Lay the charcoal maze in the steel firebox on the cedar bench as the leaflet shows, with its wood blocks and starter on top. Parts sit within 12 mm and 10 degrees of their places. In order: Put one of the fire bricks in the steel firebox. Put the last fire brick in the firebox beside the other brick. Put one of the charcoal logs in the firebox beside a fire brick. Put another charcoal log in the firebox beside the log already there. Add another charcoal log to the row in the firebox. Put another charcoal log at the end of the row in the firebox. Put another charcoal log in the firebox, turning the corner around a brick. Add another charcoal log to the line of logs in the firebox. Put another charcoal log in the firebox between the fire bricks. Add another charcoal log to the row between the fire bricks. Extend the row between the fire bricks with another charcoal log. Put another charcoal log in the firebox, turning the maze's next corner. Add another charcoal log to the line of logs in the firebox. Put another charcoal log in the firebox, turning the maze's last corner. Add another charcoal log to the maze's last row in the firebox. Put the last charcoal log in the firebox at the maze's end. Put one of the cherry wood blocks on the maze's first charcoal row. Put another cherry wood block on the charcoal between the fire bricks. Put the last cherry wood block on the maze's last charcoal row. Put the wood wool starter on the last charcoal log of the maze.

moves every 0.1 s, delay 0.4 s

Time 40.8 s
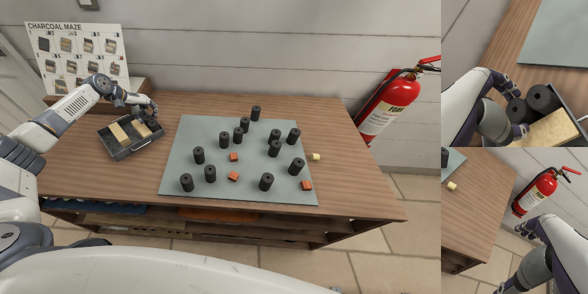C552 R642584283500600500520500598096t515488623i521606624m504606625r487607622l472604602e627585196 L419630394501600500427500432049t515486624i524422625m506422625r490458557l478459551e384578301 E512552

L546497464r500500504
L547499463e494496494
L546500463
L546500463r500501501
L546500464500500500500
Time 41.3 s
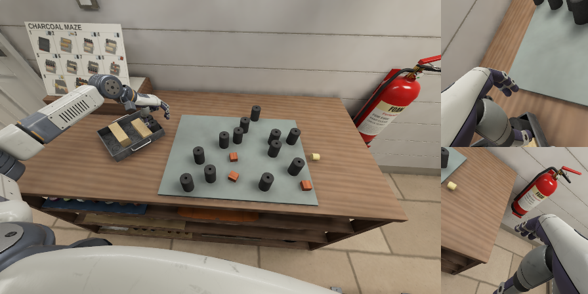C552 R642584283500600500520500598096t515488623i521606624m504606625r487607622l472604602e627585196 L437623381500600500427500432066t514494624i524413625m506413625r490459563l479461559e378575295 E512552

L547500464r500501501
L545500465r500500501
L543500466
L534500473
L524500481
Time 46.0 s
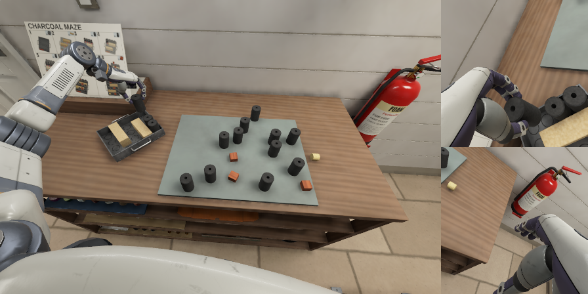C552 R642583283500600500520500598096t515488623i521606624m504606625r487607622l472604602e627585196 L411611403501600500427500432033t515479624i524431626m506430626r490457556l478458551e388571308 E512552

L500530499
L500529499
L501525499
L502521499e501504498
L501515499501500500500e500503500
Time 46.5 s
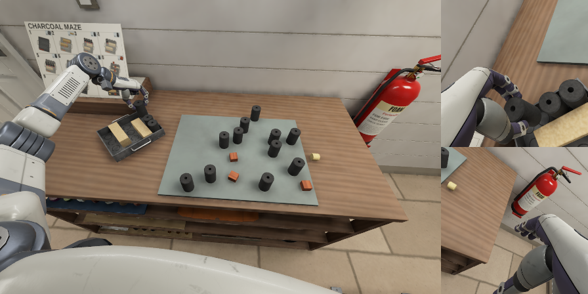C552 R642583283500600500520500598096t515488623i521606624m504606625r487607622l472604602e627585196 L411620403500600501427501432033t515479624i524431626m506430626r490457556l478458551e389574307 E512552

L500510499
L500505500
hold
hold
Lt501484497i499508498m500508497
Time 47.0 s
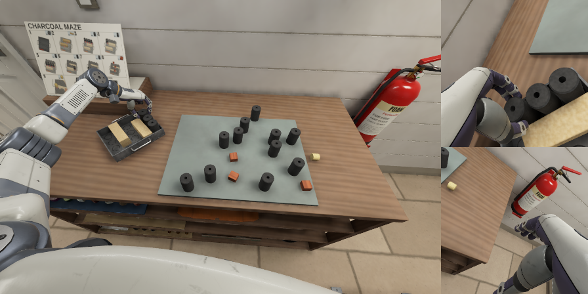C552 R642583283500600500520500598096t515488623i521606624m504606625r487607622l472604602e627585196 L411631402500600501427501432033t515479624i524431626m506430626r490457556l478458551e390578307 E512552

L500499500t500495499i500503499m500503499
Lt500501500i500499500m500499500
L500497499t500503500i500497500m500497500
L501489498t500504500i500495500m500495500
L504481494t500516499i500481499m500482499r500502504l501502503
L514479481500502500500t500512500i500484500m500485500l500501503
L525482465500503500500i500489500m500490500r500502507l500501504
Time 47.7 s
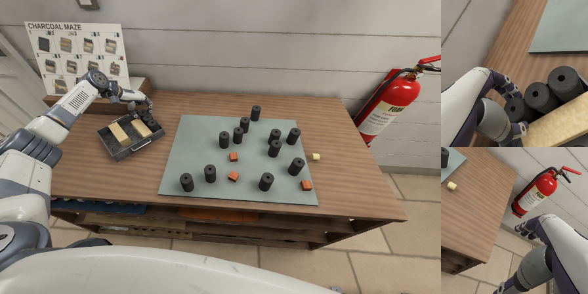C552 R642583283500600500520500598096t515488623i521606624m504606625r487607622l472604602e627585196 L411632402500600502427501432036t515481624i524431625m506429626r490457556l478458551e390579307 E512552

L531488454499505500500t500501500i500498500r500500504l500501502
L533493450499506499500r500500502l501502504
L535498450499507499500r500500502
L535500451499507500500l501501503
L535500451499507500500r500500502e485486481
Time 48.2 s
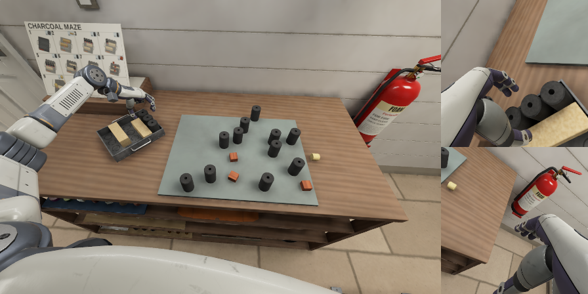C552 R642584283500600500520500598096t515488623i521606624m504606625r487607622l472604602e627585196 L416625395500600502425501433067t515494624i524413625m506412626r490459560l478459554e383577300 E512552

L535500450499507499500r500500502l500500501
L535500450499507499500
L534501451499507500500
L534500452499507500500l500500501
L534500452499506500500
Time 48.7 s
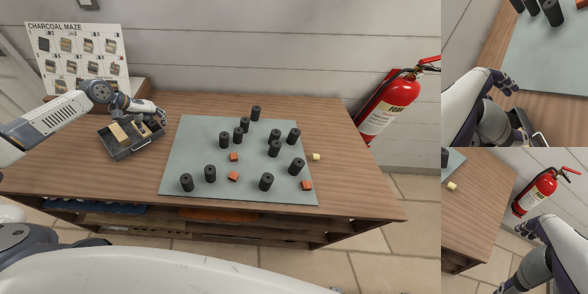C552 R642583283500600500520500598096t515488623i521606624m504606625r487607622l472604602e627585196 L434623371500600501418500442066t514494624i524413625m506412626r490459564l479461559e373571287 E512552

L535500452500506499500
L535500451500507499500
L533500451499507500500
L532500454499505500500
L526500463499503500500
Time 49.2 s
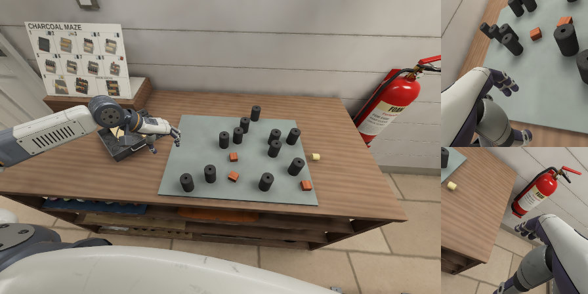C552 R642584283500600500520500598096t515488623i521606624m504606625r487607622l472604602e627585196 L451623346500600500412500452066t514494624i524413625m506412626r490459566l479461560e369567282 E512552

L519500474
L509500487500501500500
hold
hold
hold
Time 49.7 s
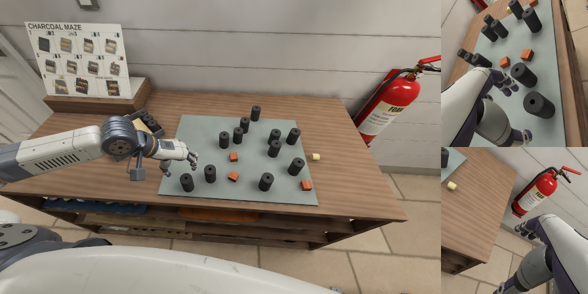C552 R642584283500600500520500598096t515488623i521606624m504606625r487607622l472604602e627585196 L468623323500600500408500460066t514494624i524413625m506412626r490459566l479461560e370570282 E512552

L501511500t501487500i500512500m500512500
L501520501
L501523500t500488500i500512500m500512500
L500517501t500490500i500512500m500513500
L500510500t500491500i500511500m500511500
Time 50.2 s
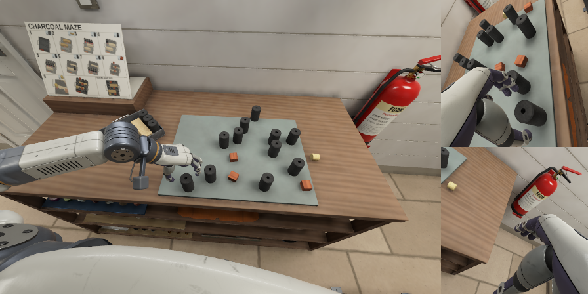C552 R642584283500600500520500598096t515488623i521606624m504606625r487607622l472604602e627585196 L470623320500600500408500461065t515493624i524413625m506413626r490459566l479461560e370572282 E512552

Lt500502500i500502500m500506499
Lt500494499i499502499m500502498l500499499
Lt501485497i498505498m500505497r500500497l501500498
Lt502478495i498509498m500507497l501500497
L500499500t502480495m500509497r500500497l501499497
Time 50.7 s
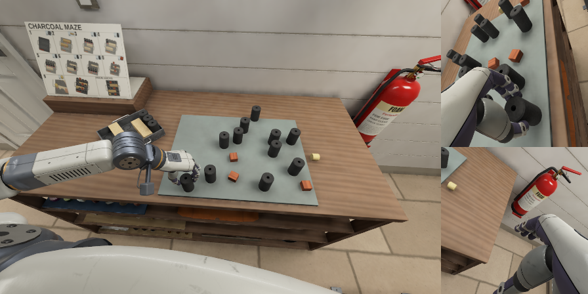C552 R642584283500600500520500598096t515488623i521606624m504606625r487607622l472604602e627585196 L470631320500600500408500461035t515480625i525430626m506430627r490459566l479461560e371575282 E512552

L500493500t502480495i499511498m500511497r500500497l501500497
L500483501i499512497r500500497l501500498
L496470506t501480495r500500497l500500498
L491460514500499500500
L481462525500497500500r500499497l500500498
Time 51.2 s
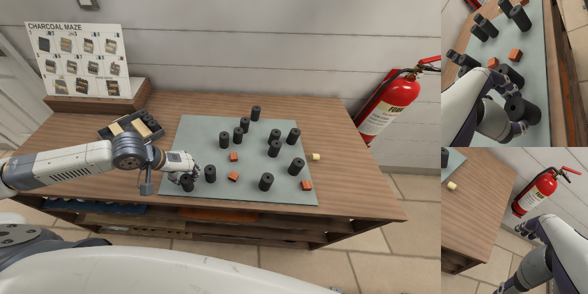C552 R642584283500600500520500598096t515488623i521606624m504606625r487607622l472604602e627585196 L470631320500600500408500461033t515478624i524430626m506430625r490459563l479461556e371575282 E512552

L474469536499495500500
L469481543499493500500r500499498l500499498
L467489546500492500500
L465496547500491500500t502480495r499499498
L466499547500491500500
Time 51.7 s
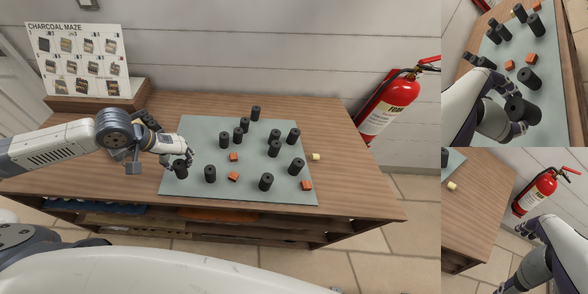C552 R642584283500600500520500598096t515488623i521606624m504606625r487607622l472604602e627585196 L465615327500600500409500459033t515479624i524430625m506430626r490459558l479461553e369568282 E512552

L466500547501491500500r499499499l500499499
L466500547501491500500
L465500547500491500500
L466500547500492501500e508507514
L466500547500491501500
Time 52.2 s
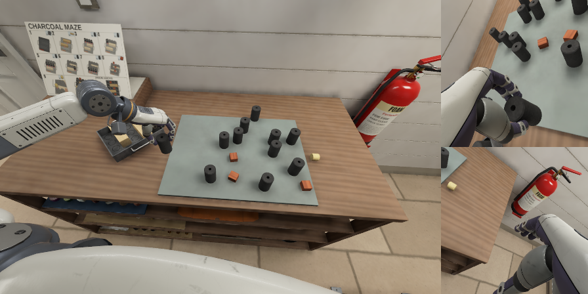C552 R642584283500600500520500598096t515488623i521606624m504606625r487607622l472604602e627585196 L448611350500600499416500446033t515479624i524430625m506430625r490458556l479459552e368564281 E512552

L466500547501491501500
L466500547501491500500
L465499548501491500500
L466500547500491501500
L466500546500492501500
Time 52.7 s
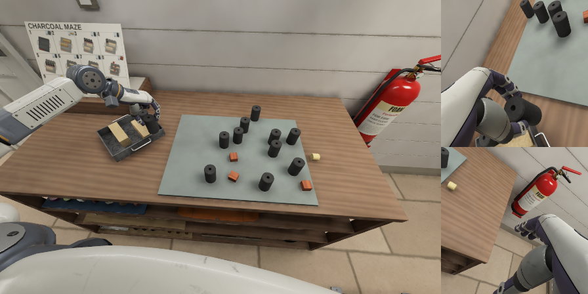C552 R642583283500600500520500598096t515488623i521606624m504606625r487607622l472604602e627585196 L431611373500600499425500434033t515479624i524430625m506430625r490457556l478459551e372568287 E512552

L467500546501492501500
L469500544501493501500
L475500535
L482499525
L491499513501499501500
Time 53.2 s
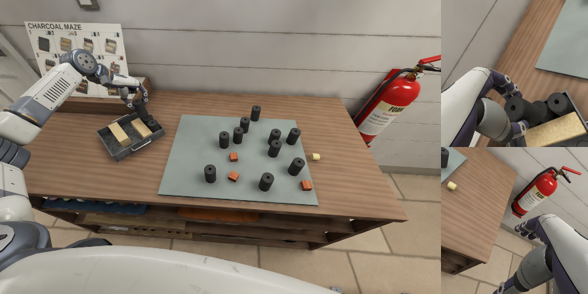C552 R642583283500600500520500598096t515488623i521606624m504606625r487607622l472604602e627585196 L413611397501600499435500424033t515479624i524430625m506430625r490457556l478459551e381572300 E512552

L497499505
hold
hold
hold
L500506500
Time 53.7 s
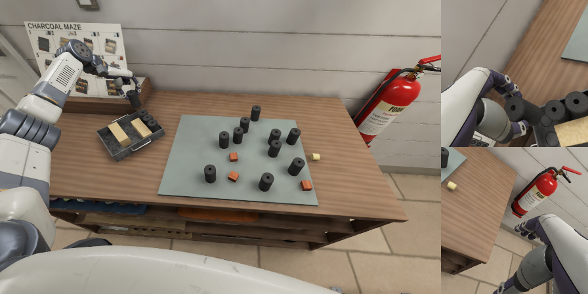C552 R642583283500600500520500598096t515488623i521606624m504606625r487607622l472604602e627585196 L403611410501600500440500420033t515479624i524430625m506430625r490457556l478459551e393570312 E512552

L500513499
L500521499501500501500
L500526500
L500530500
L500530500
L501527501
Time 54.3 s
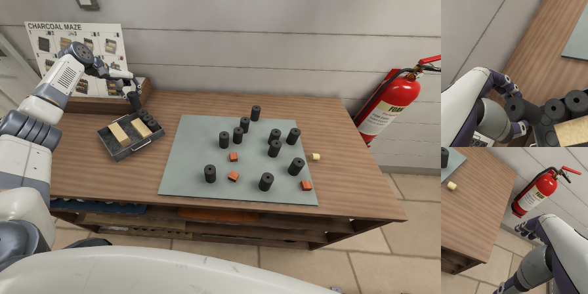C552 R642583283500600500520500598096t515488623i521606624m504606625r487607622l472604602e627585196 L403614410500600500440500420033t515479624i524430625m506430625r490457556l478459551e393571312 E512552

L501521501
L501515501
L500510500
L500506500
hold
